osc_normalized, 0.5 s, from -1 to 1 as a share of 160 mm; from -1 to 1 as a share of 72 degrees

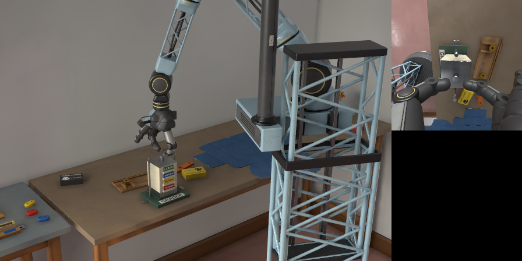R 256 494 183, 1 2 -100, 91 41 2, 25, tips 0 -25 158, 30 124 157, 0 23 160, -30 123 159. Base. Camera -1707 788 1078, 90 -20 -38, -21 -98 0

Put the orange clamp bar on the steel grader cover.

[-0.001, -0.002, 0.065, 0.000, 0.000, 0.000, 0.61, 0.000, -0.026, 0.000, 0.000, 0.000, 0.000, 0.000, 0.020, 0.001, 0.000, 0.000, 0.000, 0.000, 0.000, 0.000]
